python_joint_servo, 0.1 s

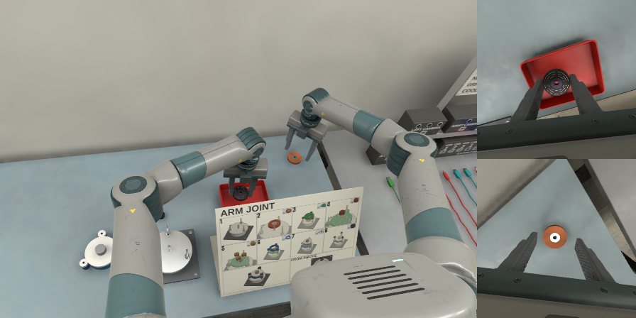R joints 75 36 -92 58 -95 75 -106, 740 -365 46, 0 0 -100, -77 -63 0, 77. L joints 72 1 -89 73 -108 86 57, 613 -101 66, 0 0 -100, -27 -96 0, 53. Torso joints 800. Base. Camera 59 170 1079, 54 -24 -80, -29 -95 9
right.servo_j([1.311, 0.621, -1.602, 1.013, -1.656, 1.304, -1.850])
right.gripper.move(0.077)
left.servo_j([1.254, 0.012, -1.547, 1.275, -1.885, 1.495, 0.999])
left.gripper.move(0.053)
torso.move(0.800)
base.move(0.000, 0.000, 0.000)

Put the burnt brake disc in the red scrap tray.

left.servo_j([1.246, 0.010, -1.552, 1.264, -1.891, 1.486, 0.993])
left.gripper.move(0.043)
